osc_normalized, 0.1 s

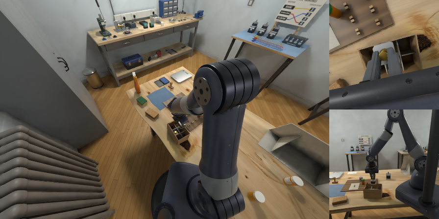R 420 168 168, 24 -23 -94, -70 -71 0, 15. Base. Camera 12 176 810, 58 17 -79, 28 -96 0

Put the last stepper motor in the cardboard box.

[-0.008, -0.002, 0.000, 0.000, 0.000, 0.000, 1.00, 0.000, 0.000, 0.000]
